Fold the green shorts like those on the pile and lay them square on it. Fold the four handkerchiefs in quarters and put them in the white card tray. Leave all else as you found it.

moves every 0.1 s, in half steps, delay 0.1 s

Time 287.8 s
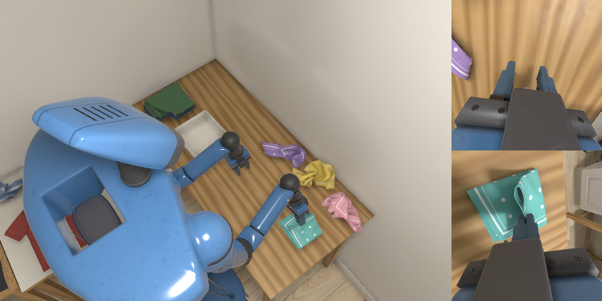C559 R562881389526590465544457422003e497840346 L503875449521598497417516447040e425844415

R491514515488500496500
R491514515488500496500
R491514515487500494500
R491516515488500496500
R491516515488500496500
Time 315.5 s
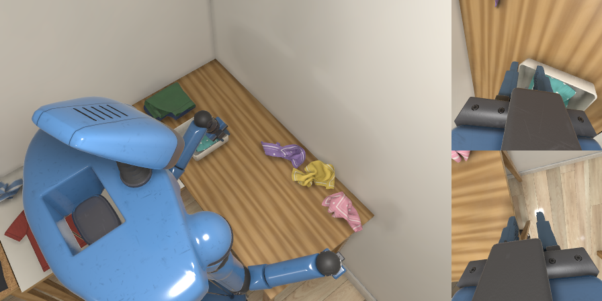C559 R584861341529593524557503418034e496843324 L486867489533591525429541443030e419844416

L588506475498496497500
L589506476498496497500
L588506478498496497500
L587506476498496497500
L588506475499496498500
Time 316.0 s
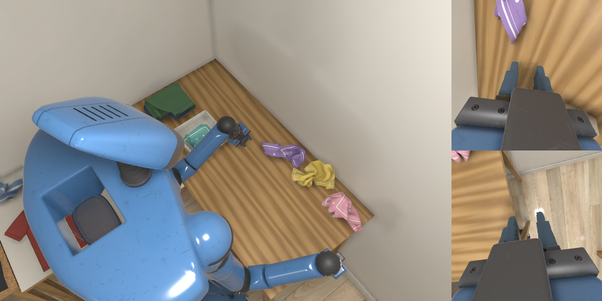C559 R584861341529593524557503418034e496843324 L511869482534591525432542439030e429842422

L588506475499496498500
L587504476498496497500
L582504476496496498500
L568504480499496498500
L548502486499498498500
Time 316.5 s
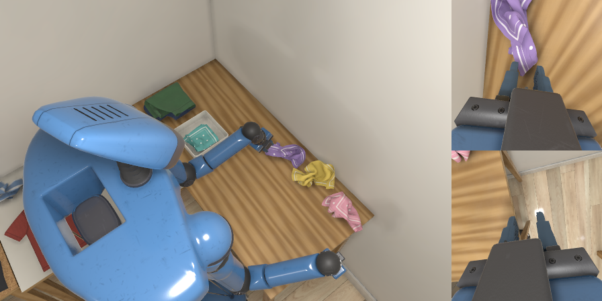C559 R584861341529593524557503418034e496843324 L536871475534591525436542436030e446837426

L525500494
hold
hold
hold
L503502498498492497510
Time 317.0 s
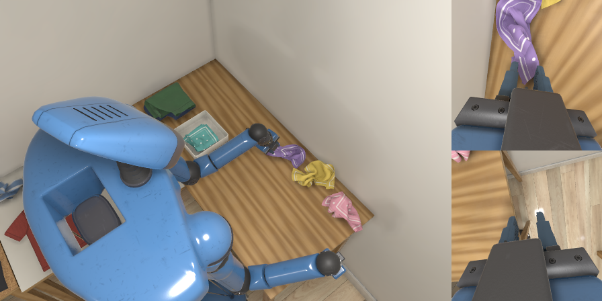C559 R584860341529593524557503418034e496843324 L539871474535591524436542435030e449836426

L508504495495484496500
L515506490491476494500
L520508490489470493500
L519512488488468493500
L520510487487468491500
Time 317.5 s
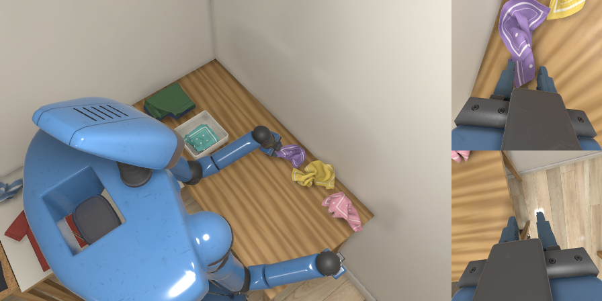C559 R584861341529593524557503418034e496843324 L543873472534591525453539421040e451835426

L520508487487468491500
L519508488487468491500
L519510488487468491500
L519510488487468491500
L520510487487468491500
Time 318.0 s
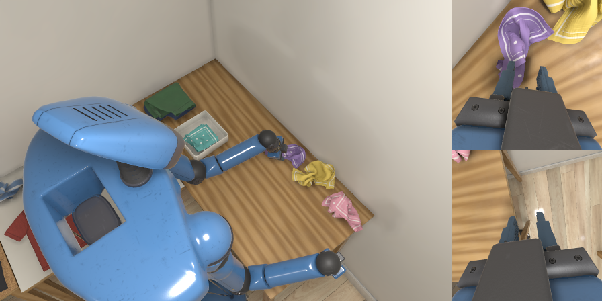C559 R584861341529593524557503418034e496843324 L549876469534591525484531406040e454833426

L520510487487468494500
L519510488487468494500
L520508487487468491500
L520510487487468491500
L519510488487468491500
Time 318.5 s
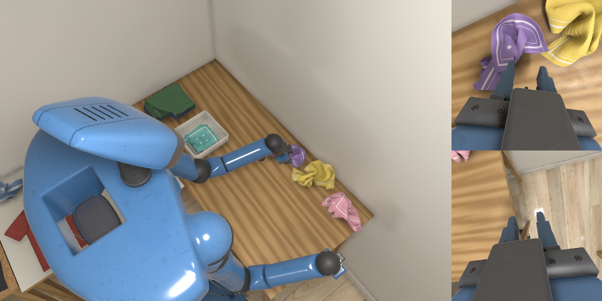C559 R584861341529593524557503418034e496843324 L555879465533592524520518404040e460830425

L519508488487468491500
L519510488487468491500
L520510487487466491500
L520508487489468493500
L515506490491476494500
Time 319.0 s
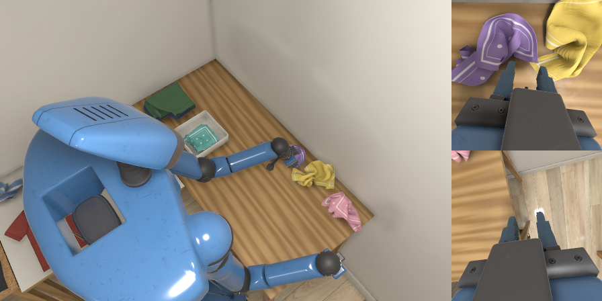C559 R584861341529593524557503418034e496843324 L560882462532592523547505412040e464828425

L510504494492482495500
L505502497496490498500
hold
hold
L500504500500500500490
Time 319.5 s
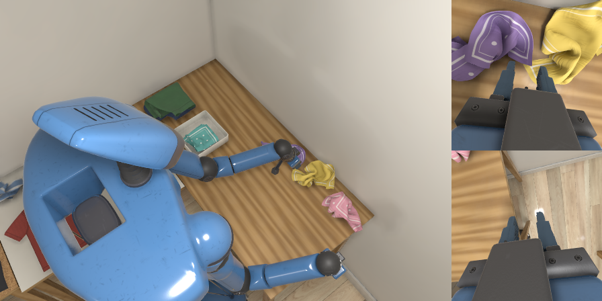C559 R584861341529593524557503418034e496843324 L562883461532592523557500418040e466826425

L504512502
L508518505
L510524505
L513528506
L514532508
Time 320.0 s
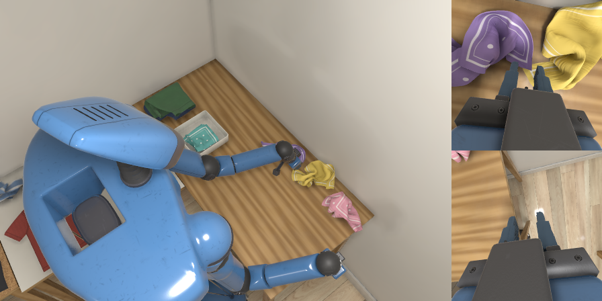C559 R584861341529593524557503418034e496843324 L564888462532592523557500418030e468825426

L513528506
L510524505
L509518504
L506514501
L503506501
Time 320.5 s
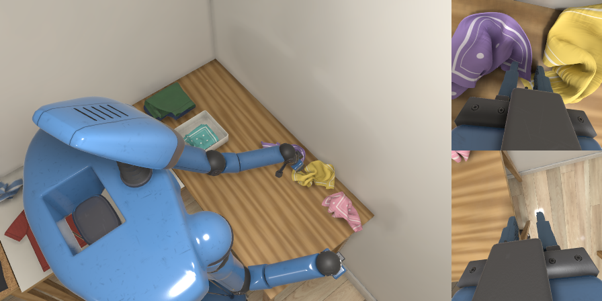C559 R584861341529593524557503418034e496843324 L567895463532592523557500418030e475819428

hold
hold
hold
L500500500500500500470
hold
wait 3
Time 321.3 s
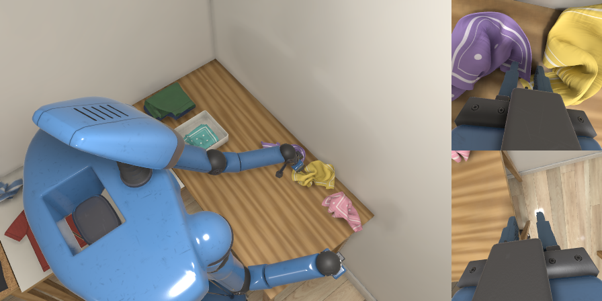C559 R584861341529593524557503418034e496843324 L567895463532592523557500418023e475818428

hold
hold
hold
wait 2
R498498504503496498494 L496490500502504499500
R496498509506494498500 L493476500504506500500
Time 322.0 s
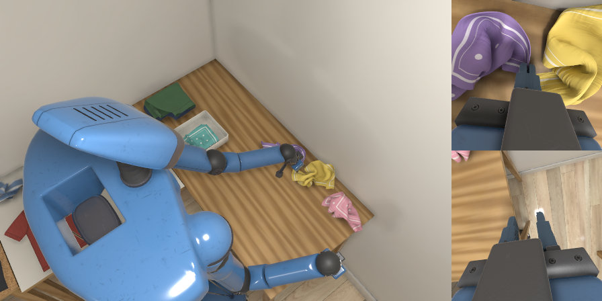C559 R584861341529593524557503418034e496843324 L567895463532592523557500418002e475819428

R497496514509492499500 L488462500509508499500
R496494517512490497500 L487450501511512498500
R496494519514488496500 L486448500511512498500
R494494520513488494500 L484446501511512498500
R493494526516486495500 L476444503515518498500
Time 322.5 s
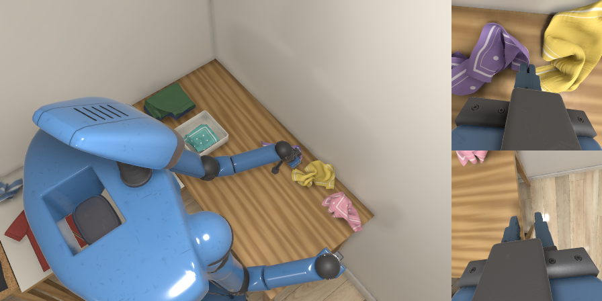C559 R583860345529589535564509424028e495843323 L564884463536589527550506413002e467826425

R492492531520482494500 L469440508519522497500
R491490534523480492500 L465438508524524497500
R491488534523478492500 L465438508524524497500
R489488535525478494500 L465438508524526497500
R490488537525478494500 L464436506524526497500
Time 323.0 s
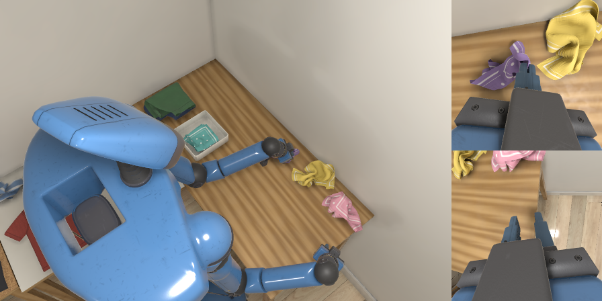C559 R581857354526579556577518439028e493843323 L556868465545582534531521408002e454834422

R489490535525478494500 L465436505524526497500
R490488533523480492500 L467438504524526497500
R490490533522480493500 L474440500523526495500
R490490530520480494500 L481442493523524495500
R491490527520482494500 L486444485524524497500
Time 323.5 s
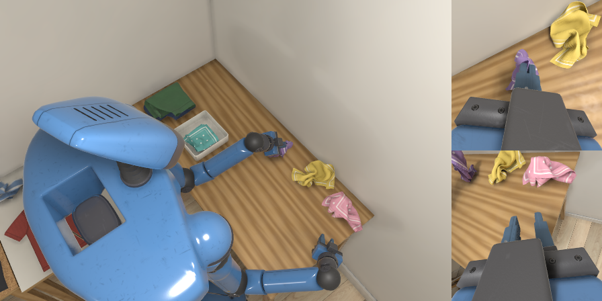C559 R578854363517562576589524461028e493843322 L547850466558572539509542410002e443839419

R491490527520484494500 L493446481524526497500
R491490527518484495500 L496448479523526495500
R490490525518484495500 L495448477521526496500
R490490525520482494500 L493448478522526498500
R490490525519482493500 L493446478524526497500
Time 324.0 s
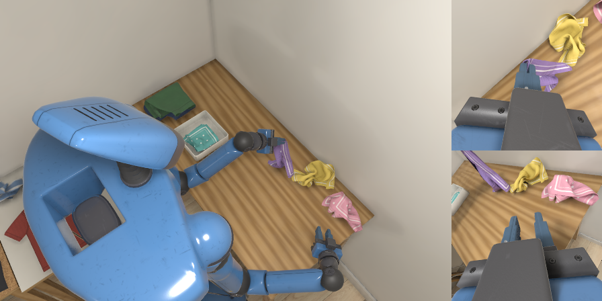C559 R576852371506546588595525481028e495843322 L544835461570561538490561421002e438841417

R490490525517484494500 L493446478523526495500
R490490525518484495500 L493446478523526495500
R489490524518484495500 L493446478523526495500
R491490523518484495500 L494448475523526495500
R489490524520482494500 L496448472524526497500
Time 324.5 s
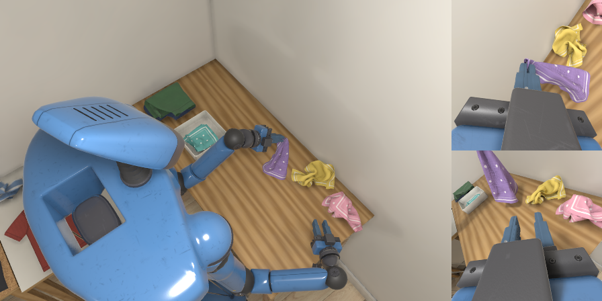C559 R573849378493529595598521501028e498842323 L542820454581550531475577442002e436841417

R490490525519482493500 L501448468524526497500
R490488525519482493500 L507450462521526496500
R487488525520480494500 L510450456521526496500
R487490525520480494500 L512450452523526495500
R490490525522482493500 L512452452523526495500
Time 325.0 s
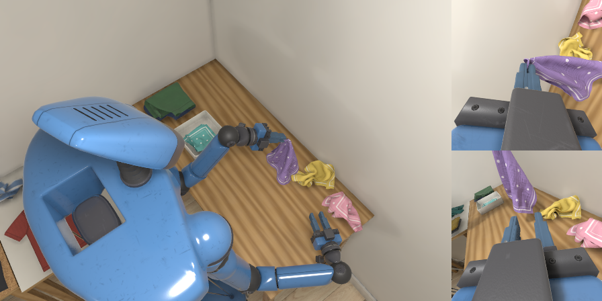C559 R570846385477512596597513522028e504841324 L543805445589541520467589468002e439841417

R488488526522482493500 L512452452523526495500
R489488524520482494500 L510454453521524496500
R490490518517484496500 L508462464519520497500
R493494511512490497500 L506472472513516499500
R495498508506494498500 L503484486506508498500
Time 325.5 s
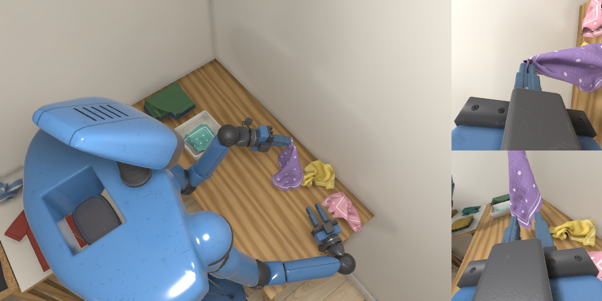C559 R567843392461495592592502540028e512838327 L546793432594535507466594495002e446838417

hold
hold
hold
L500500500
hold
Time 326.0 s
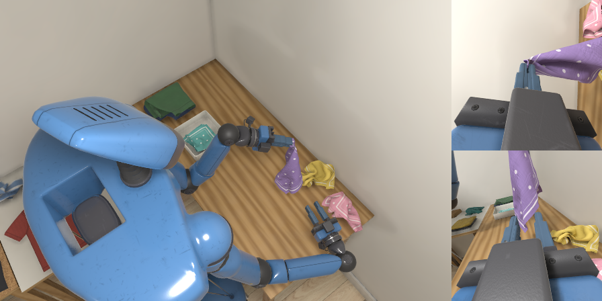C559 R567843393458493590591500542028e513837328 L546791430594534505466594499002e448838418

hold
hold
hold
hold
hold
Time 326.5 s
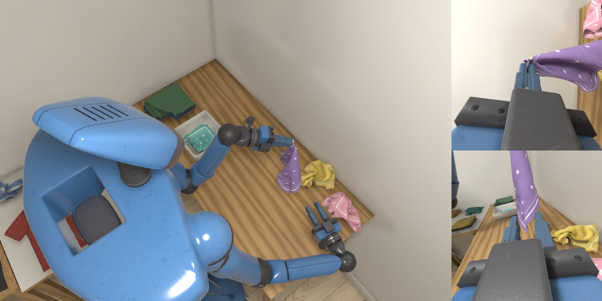C559 R567843393458493591591500542028e513838328 L546791430594534505466594499002e448838417

hold
hold
hold
hold
hold
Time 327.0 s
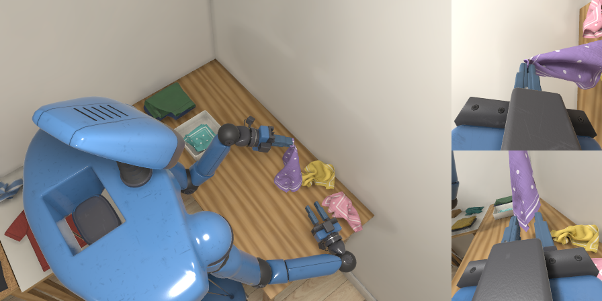C559 R567843393458493591591500542028e513838328 L546791430594534505466594499002e448838417

hold
hold
hold
hold
hold
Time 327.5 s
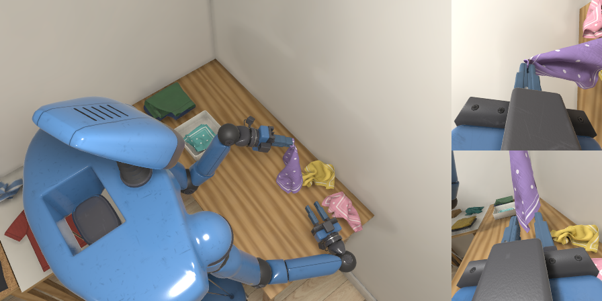C559 R567843393458493591591500542028e513838328 L546791430594534505466594499002e448838417

hold
hold
hold
hold
hold
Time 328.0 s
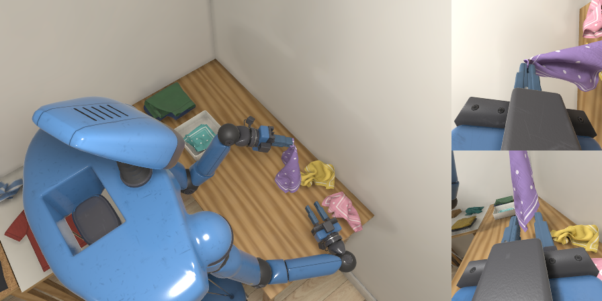C559 R567843393458493591591500542028e513838328 L546791430594534505466594499002e448838417

hold
hold
hold
hold
hold
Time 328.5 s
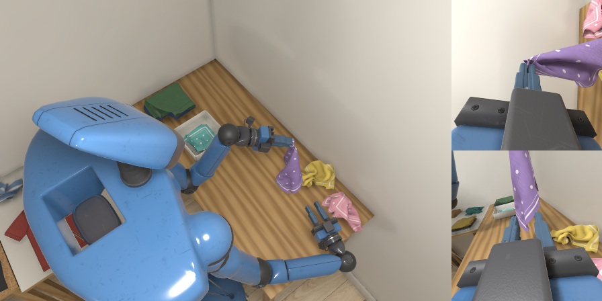C559 R567843393458493591591500542028e513838328 L546791430594534505466594499002e448838417

hold
hold
hold
hold
hold
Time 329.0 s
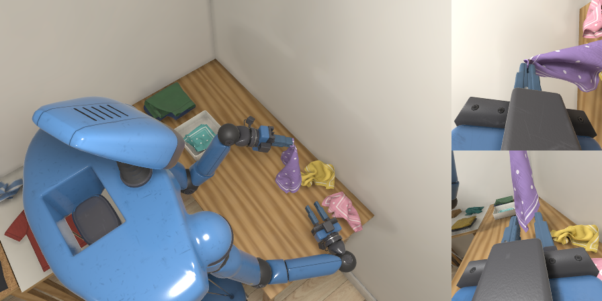C559 R567843393458493591591500542028e513838328 L546791430594534505466594499002e448838417

hold
hold
hold
hold
hold
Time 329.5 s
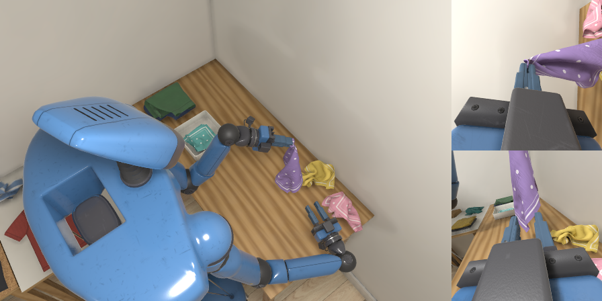C559 R567843393458493591591500542028e513838328 L546791430594534505466594499002e448838417

hold
hold
hold
hold
hold
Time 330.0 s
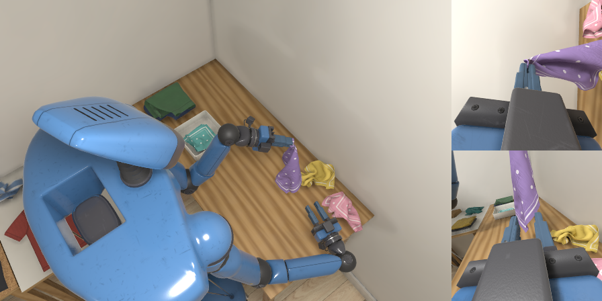C559 R567843393458493591591500542028e513838328 L546791430594534505466594499002e448838417

hold
hold
hold
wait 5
L499500498486496500500
L499500498468490499500
